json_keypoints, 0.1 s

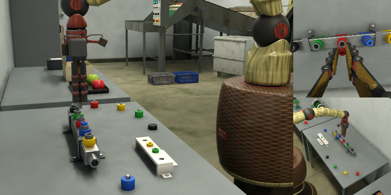R 711 10 986, -1 0 -100, 0 100 0, 17. Camera 788 1126 1242, -25 -94 -23, -97 26 0
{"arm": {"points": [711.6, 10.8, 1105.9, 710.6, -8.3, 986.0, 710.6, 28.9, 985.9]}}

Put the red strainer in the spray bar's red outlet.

{"arm": {"points": [712.6, 10.8, 1105.4, 711.3, -5.5, 985.5, 711.3, 26.2, 985.3]}}
